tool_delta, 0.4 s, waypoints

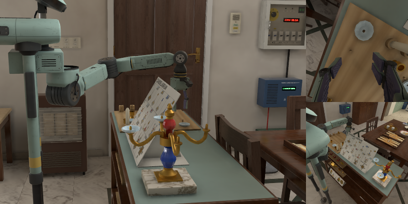R 139 422 1886, 0 100 0, -81 0 -59, 70. Base. Camera 515, 0 21 98, 100 -2 0

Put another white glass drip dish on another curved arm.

R502500500500500500500 B503447500
